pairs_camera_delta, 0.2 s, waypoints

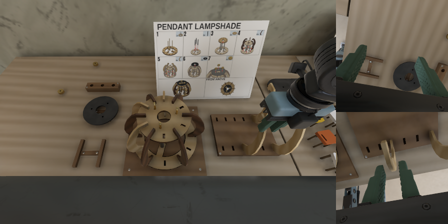R 272 41 399, 0 54 84, 100 0 0, 22. L -426 -44 330, -21 55 81, -5 -83 55, 76. Base. Head 0 57. Camera 533, 0 -54 -84

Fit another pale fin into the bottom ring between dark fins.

R: position x=+0 y=+9 z=+13 rotation rx=+0.0 ry=-0.3 rz=-0.5 grip=-22 | L: position x=+1 y=+0 z=+1 rotation rx=-0.1 ry=+0.2 rz=+0.3 | base forward=+0 left=+0 turn_left=+0.0 | head pan=-0.3 tilt=-0.3
